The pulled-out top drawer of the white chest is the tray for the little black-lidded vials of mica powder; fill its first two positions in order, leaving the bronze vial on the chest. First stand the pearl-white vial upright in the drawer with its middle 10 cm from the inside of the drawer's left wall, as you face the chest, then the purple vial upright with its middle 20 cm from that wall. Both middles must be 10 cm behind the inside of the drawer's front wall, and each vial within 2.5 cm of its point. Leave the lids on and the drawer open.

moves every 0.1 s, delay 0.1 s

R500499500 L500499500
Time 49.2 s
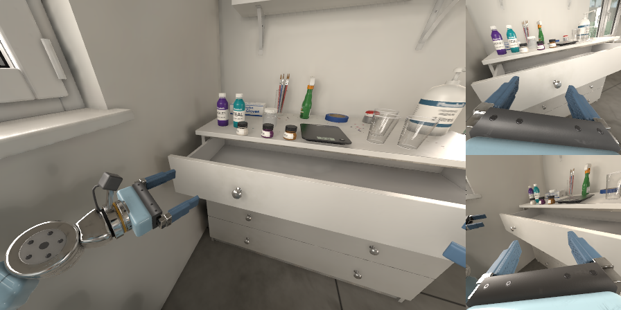C528 R595562294454507588589497546094e575560178 L468565330567507574570529434094e402581215

R500496500 L500497500
R500490500e500491500 L500490500e500491500
R500482500e500482500 L500481500e500482500
R500474500e500476500 L500474500e500475500
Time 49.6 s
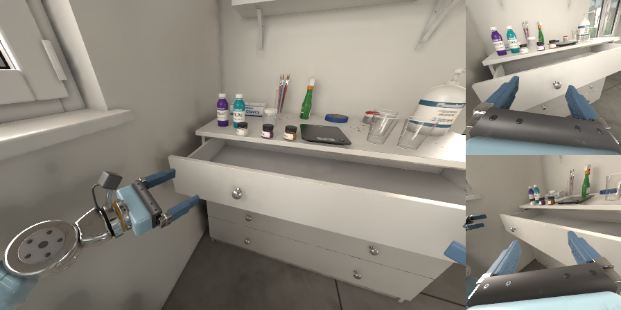C528 R595562294454507588589497546094e575561178 L468564330567507574570529434094e402582215

R500470500e499476501 L500471500e502474500
R500472500e500477501 L500473500e501476500
R500475501e500477500 L499474501e501476500
R499477501e500477500 L500476500e500477500
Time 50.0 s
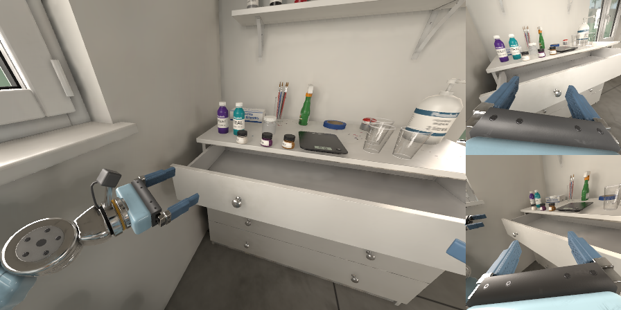C528 R596561294454507588589497546094e575560178 L469563330567507574570529434094e403580215

R499478500e500477500 L500478500e499478500
R500484500e501479499 L500484500e497482500
hold
R500497500
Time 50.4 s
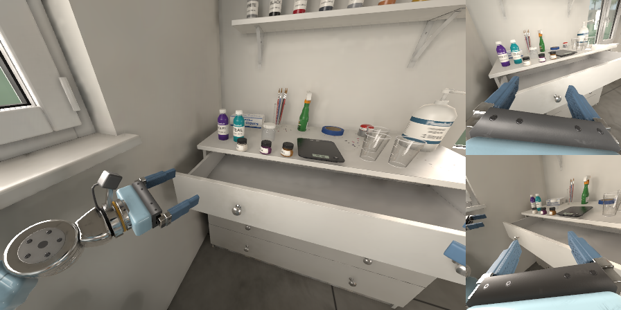C528 R595563294454507588589497546094e575560178 L468565330567507574570529435094e402581215

hold
hold
hold
L502498505500498499481
L506497512501495497500
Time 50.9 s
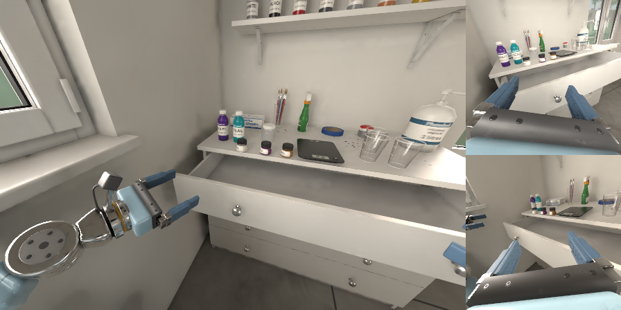C528 R595562294454507588589497546094e575560178 L468565330567507574570529435094e402580215

L511495523501490495500
L516494533501485494500
L519494541501482494500
L521494547500480494500
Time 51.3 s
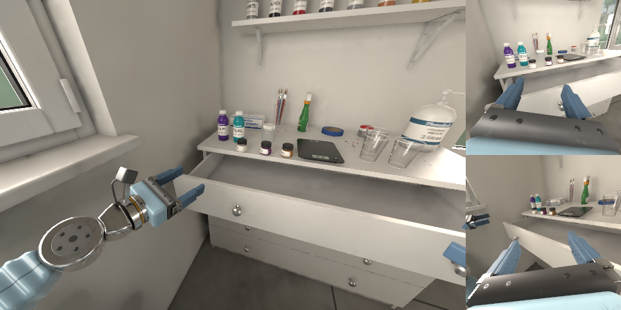C528 R595562294454507588589497546094e575560178 L473563340555502583581525446075e405569223

L522493552498480495500
L523493554496480496500
L523494554493482497500
L523495554491483497500
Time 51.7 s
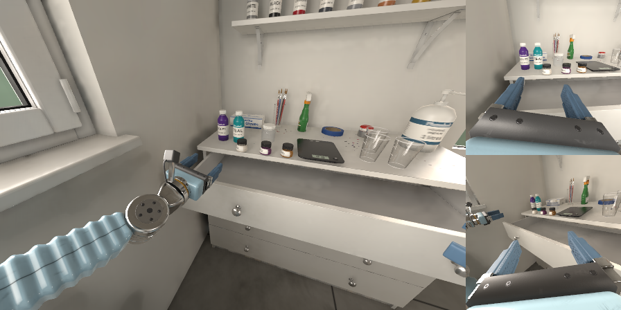C528 R595562294454507589589497546094e575560178 L482561360531503595593518469075e423548241

L523495554488485497500
L522496553486487497500
L521497550483489497500
L520498545481491498500
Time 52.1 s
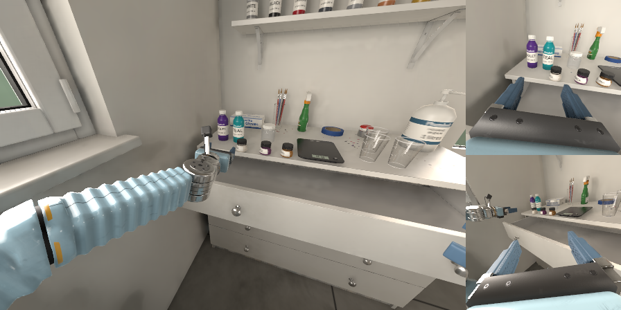C528 R595562294454507589589498546094e574560178 L490560379514516598598512484075e434541258

L520498539480494498500
L519499534480496498500
L517499529480498498500
L515500524480499499500
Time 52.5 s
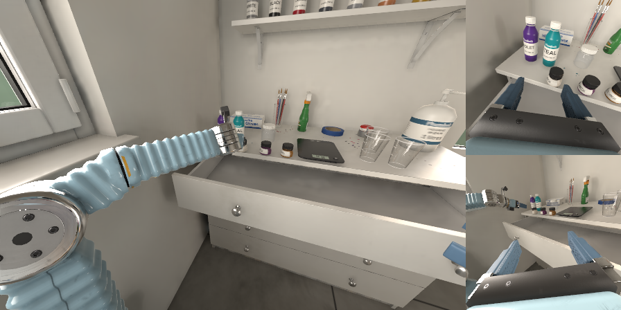C528 R595562294454507588589498546094e575560178 L499560397505545589599505491075e439545293

L514499519480501499500
L513500516480502499500
L512500512481503500500
L510500508483503501500
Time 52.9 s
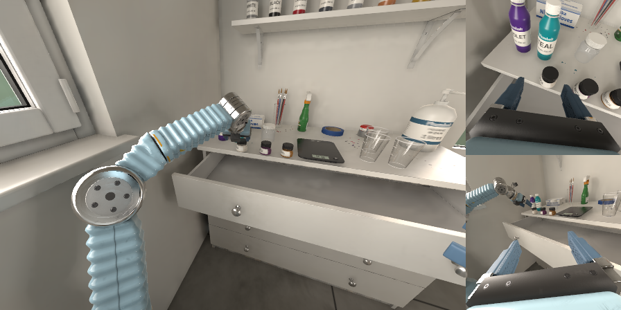C528 R595562294454507588589498546094e575560178 L504560403507566575599502489075e446551308

L507500503487503501500
L504499501491502500500
L501498500496501500500
hold
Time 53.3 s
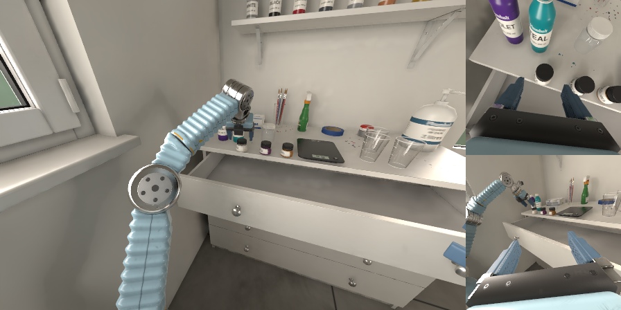C528 R595562294454507588589498546094e574560177 L508561405509580559599500484075e460557319

hold
hold
hold
L498498499
L497497499
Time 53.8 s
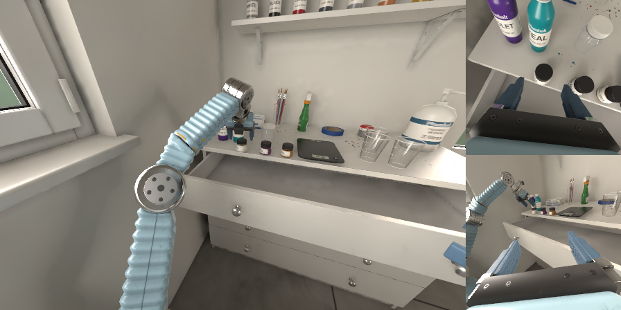C528 R595562294454507588589498546094e575560178 L508561406509580559599500484075e460557319

hold
hold
hold
L500506504
L501513510
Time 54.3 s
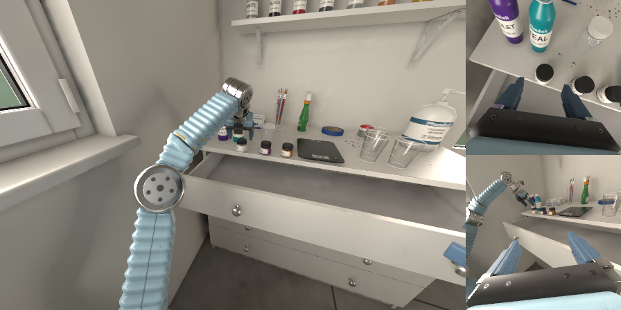C528 R595562294454507588589498546094e575560178 L507561405509580559599500484075e460557319

L502523518499500500500
L503527522
L502526520499500500500
L501520516
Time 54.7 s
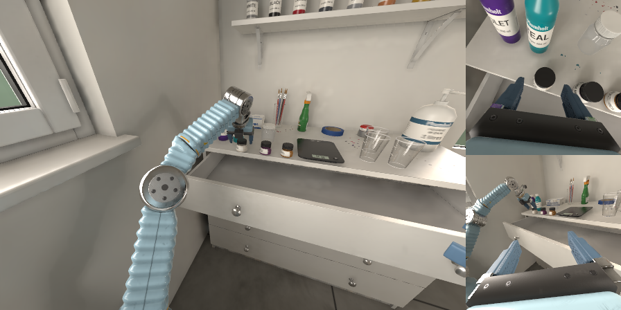C528 R595562294454507588589498546094e575560178 L508569412509581559599500485075e460561322

L501513511
L501510508
L500505504
hold
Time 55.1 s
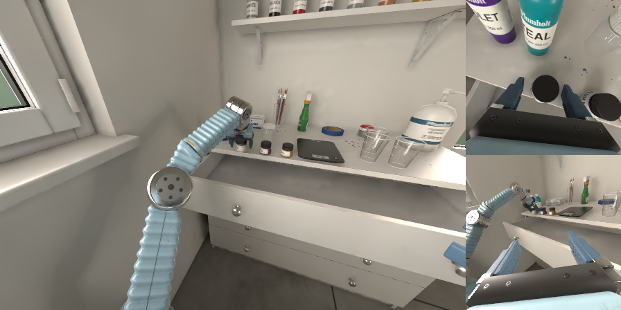C528 R595562294454507588589498546094e574560177 L509576417509581558599500485075e461564325

hold
L499498499500500500460
L499499500500500500460
L499499500500500500460
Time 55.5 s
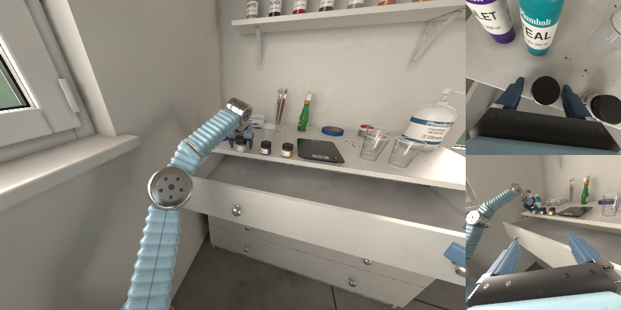C528 R595562294454507588589498546094e575560177 L509577418509581558599500485061e461564326

L499499499500500500460
L499498499500500500460
L499498499500500500490
L500497499500500500490
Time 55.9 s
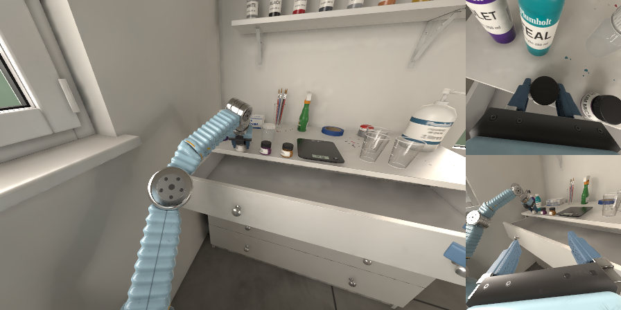C528 R595562294454507588589498546094e575560177 L509577418509581558599500485050e461564326

L500491499500500500490
L499483500
L499479499
L499481499
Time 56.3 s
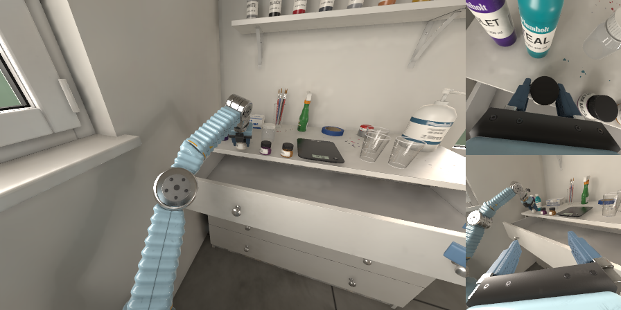C528 R595562294454507588589498546094e575560177 L509572418509581558599500484050e466565326

L499487499
hold
hold
hold
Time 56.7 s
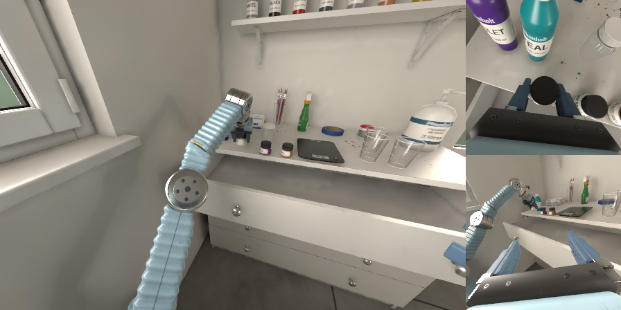C528 R595562294454507588589498546094e574560177 L509569418509581558599500484050e470566326

L492499493499496499500
L484500486498493499500
L475501478498487499500
L471504474497484500500
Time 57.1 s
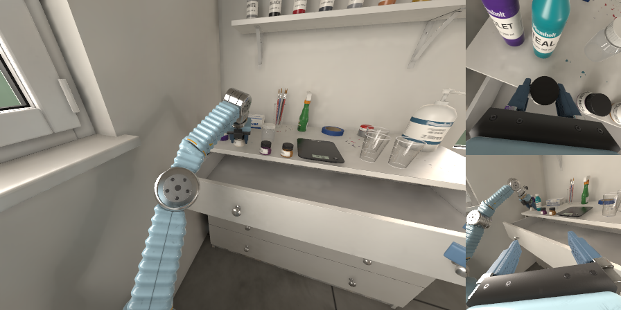C528 R595562294454507588588498546094e575560177 L504570413504582557600499494050e461561323

L471507474496481500500
L474510476496481500500
L477512479497480500500
L478514481498480500500
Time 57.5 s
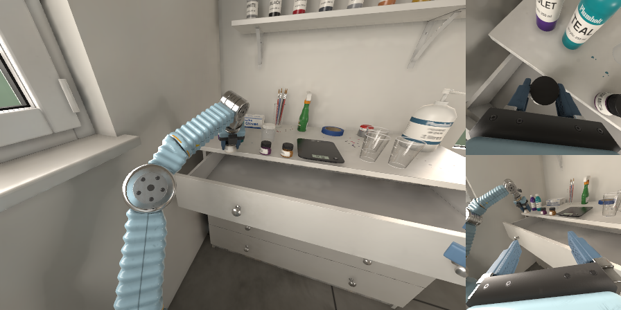C528 R595562294454507588588498547094e575560178 L494574404490584553598500520050e452556317

L481516483499480500500
L483518484499481501500
L485520486500481501500
L486523487500481501500
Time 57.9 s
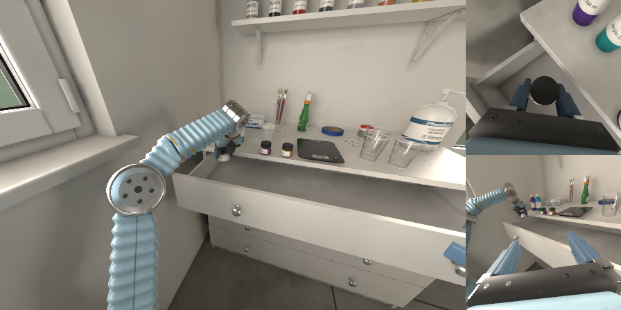C528 R595562294454507588589498546094e575560178 L487581398475584548589500545050e449554313

L488525489501480501500
L490527490501481501500
L492531492502481502500
L494535493502482502500
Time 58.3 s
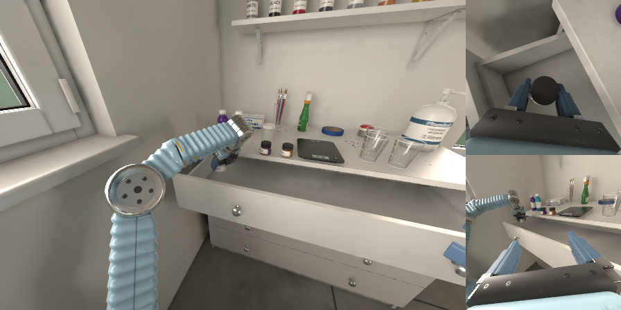C528 R595562294454507588589498546094e575560178 L483593394462583541574500567050e449554314

L496542494502485502500
L497545495502489501500
L497540496
L498530497500498500500
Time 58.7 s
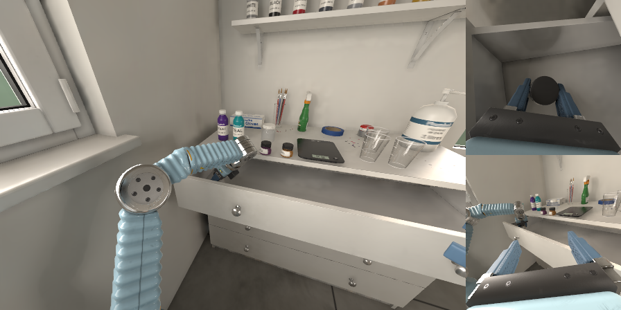C528 R595562294454507588589498546094e575560178 L482610393454581537563500578050e450556317

L499521497
L500515498
L499508499
hold
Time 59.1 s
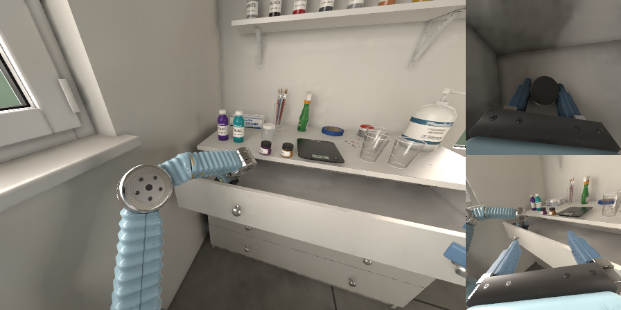C528 R595562294454507588589498546094e575560178 L482617392454581536562500578050e450557318

hold
L500497501500498500500
L501496502500497500500
L502496504500495500500
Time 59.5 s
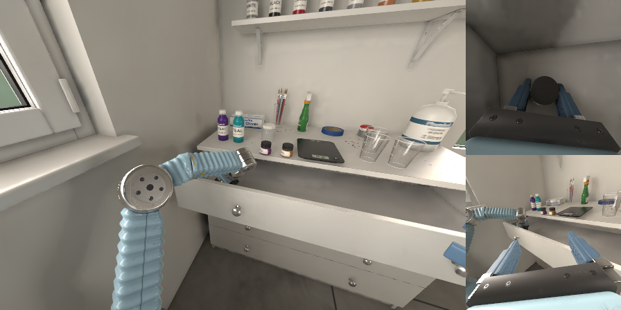C528 R595562294454507588589498546094e575560178 L482617393453581535561500579050e451557318

L502498504500494500500
L501500504500495500500
L500501502501497500500
hold
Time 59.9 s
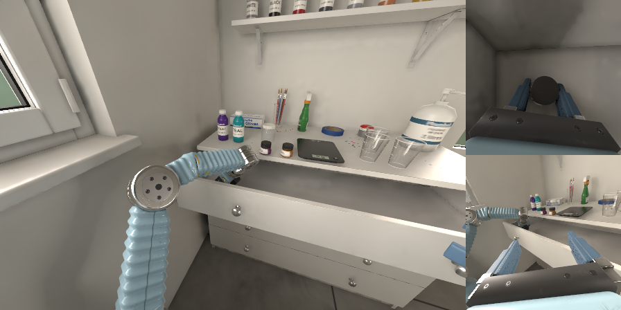C528 R595562294454507588589498546094e575560177 L482617394451581532556501583050e453559321

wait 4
L500500500
hold
hold
L500499499500500500525
L500498499
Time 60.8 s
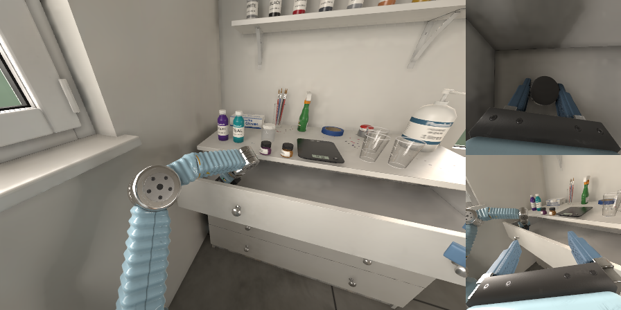C528 R595562294454507588589498546094e575560178 L483617394451581533555500583052e453559321

hold
hold
hold
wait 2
L499489500
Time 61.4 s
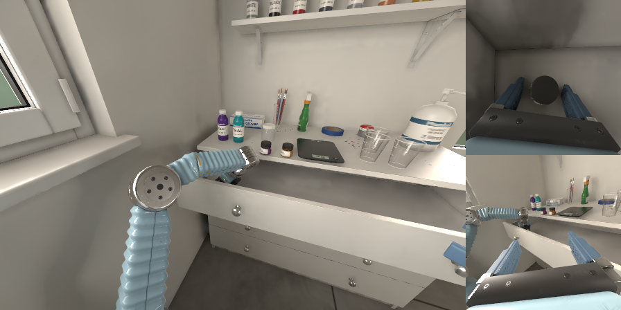C528 R595562294454507588589498546094e575560178 L483617394451581532555500583075e453559321

L500477501
L500461502
L501451502500501499500
L502445503499507499500
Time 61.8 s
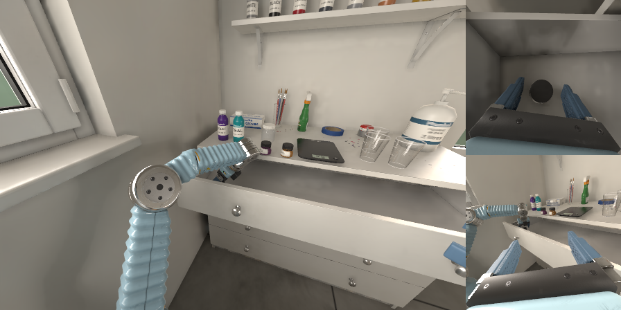C528 R595562294454507588589498546094e575560177 L483607395451581532555500583075e454558320

L505447503498514498500
L507453503497519497500
L510459503498521497500
L513465503499521498500
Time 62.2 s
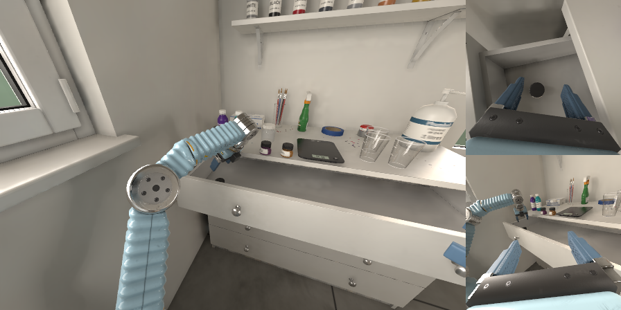C528 R595562294454507588589498546094e575560178 L486586396463584539573500569075e455555316

L515469503500521498500
L517471503500520498500
L518473503500520498500
L521476502501520499500
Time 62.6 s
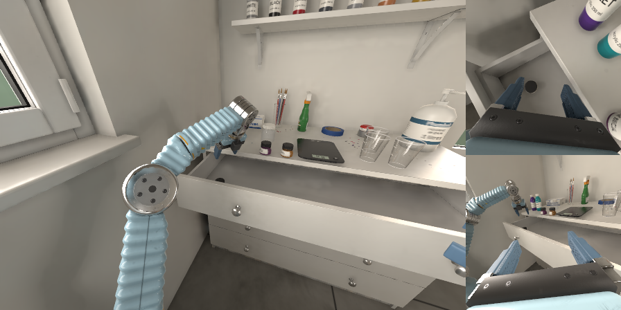C528 R595562294454507588589498546094e575560178 L493574398477585547589499546075e456555315

L523479502502521499500
L526481501503521499500
L527483502503521499500
L530485501504520500500
